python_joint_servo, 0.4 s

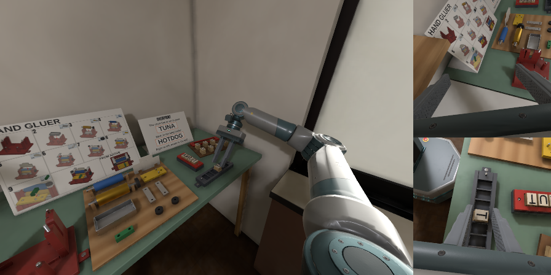R joints 80 74 -64 94 -59 97 -71, 518 -429 55, -6 55 -83, 99 11 0, 38. L joints 101 63 -54 87 -65 92 -25, 610 371 324, 42 -61 -67, -86 -50 -7, 128. Torso joints 457. Base. Head -38 25. Camera 127 -57 435, 71 -55 -43, -61 -79 0
right.servo_j([1.392, 1.298, -1.123, 1.639, -1.024, 1.685, -1.238])
right.gripper.move(0.038)
left.servo_j([1.771, 1.099, -0.942, 1.523, -1.138, 1.601, -0.428])
left.gripper.move(0.128)
torso.move(0.457)
base.move(0.000, 0.000, 0.000)
head.move(-0.659, 0.438)

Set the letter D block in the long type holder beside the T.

right.servo_j([1.479, 1.191, -1.149, 1.425, -1.036, 1.743, -1.245])
left.servo_j([1.770, 1.099, -0.943, 1.523, -1.138, 1.600, -0.429])
